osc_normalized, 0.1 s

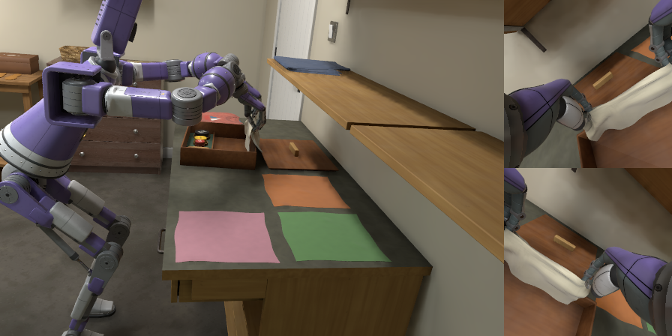R 639 35 145, 1 0 -100, 100 -5 1, 0, tips 14 53 119, 23 58 125, 3 56 124, -12 52 122. L 647 223 145, 0 0 -100, -100 5 0, 0, tips 13 -51 120, 22 -56 125, 2 -56 125, -12 -51 122. Base. Camera 436 -1433 585, 13 92 -38, 99 -11 9

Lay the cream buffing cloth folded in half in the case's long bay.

[-0.008, 0.000, -0.005, 0.000, 0.000, 0.000, 1.00, 0.000, 0.000, 0.000, 0.000, 0.000, 0.000, 0.000, 0.000, 0.000, 0.000, 0.000, 0.000, -0.010, 0.000, -0.004, 0.000, 0.000, 0.000, 1.00, 0.000, 0.000, 0.000, 0.000, 0.000, 0.000, 0.000, 0.000, 0.000, 0.000, 0.000, 0.000, 0.000, 0.000, 0.000]
